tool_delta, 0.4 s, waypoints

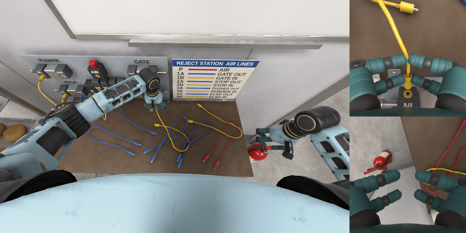R 390 544 162, 0 100 0, -95 0 31, 20, tips 19 -18 109, 19 18 109, -19 18 109, -19 -18 109. L -100 606 382, 1 100 4, -100 1 2, 0, tips 18 8 107, 19 -8 108, -19 -11 107, -19 12 107. Base. Head 1 62. Camera 675, 0 88 47, 100 0 0

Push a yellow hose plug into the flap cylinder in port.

R500500500500500500501t500499499i500500500m500500500r500500500 L488500500500501500500t500489492i500517485m500516486r500484487 B500500500
